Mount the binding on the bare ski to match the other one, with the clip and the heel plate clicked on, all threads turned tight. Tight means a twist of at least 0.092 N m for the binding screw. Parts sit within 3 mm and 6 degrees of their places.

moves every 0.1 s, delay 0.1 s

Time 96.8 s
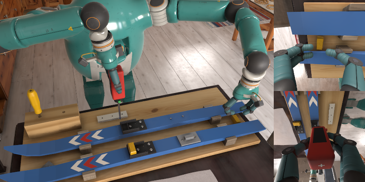C541 R481623399518598506473499596035t500474645i512526647m488526647e402586405 L595672412499600501402499479029t500524630i512478631m488477631e600602485

R450494509e453501512
R451493508e455498516
R451493508e456497520
R451492508
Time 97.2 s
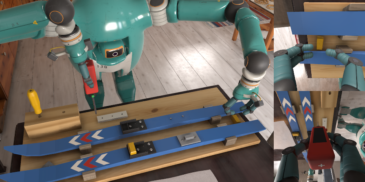C541 R459621404518598506473499596035t500474645i512526647m488526647e381586411 L595673412499600501402499479029t500524630i512478631m488477631e600602485

R451493508
R455493507
R461494506
R471498505
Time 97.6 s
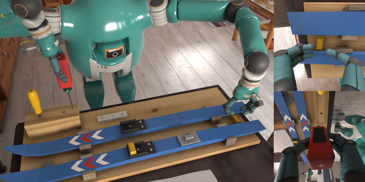C541 R439618407518598506473499596035t500474645i512526647m488526647e363586422 L595672412499600501402499479029t500524630i512478631m488477631e600603485

R483503503
R492504501
hold
hold
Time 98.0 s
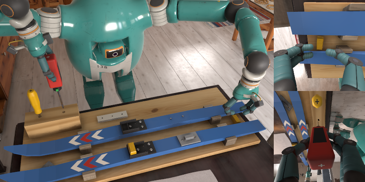C541 R432619409518598506473499596035t500474645i512526647m488526647e355587428 L595673412499600501402499479029t500524630i512478631m488477631e600603485

hold
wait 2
R499503501
R498507502
R498509502
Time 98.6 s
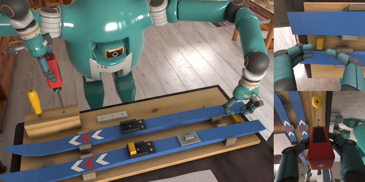C541 R432620409518598506473499596035t500474645i512526647m488526647e355587428 L595673412499600501402499479029t500524630i512478631m488477631e600603485

R499508502
R499507501
R500507500
R500507500
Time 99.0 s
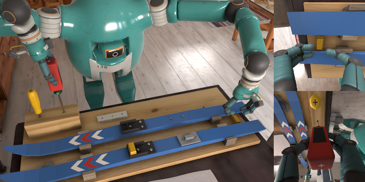C541 R431624409518598506473498596035t500474645i512526647m488526647e354588430 L595673412499600501402499479029t500524630i512478631m488477631e600603485

R500506500
R500503500
hold
hold
